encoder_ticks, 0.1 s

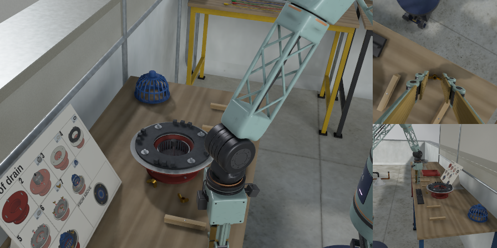R joints -43 43 109 1 28 22, 570 498 33, -1 0 -100, -34 94 0, 38. Torso joints 146. Base. Camera 517 1266 931, 16 -82 -55, -97 -23 5
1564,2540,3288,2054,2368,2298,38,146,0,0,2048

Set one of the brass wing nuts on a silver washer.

1579,2527,3292,2054,2377,2298,30,146,0,0,2048
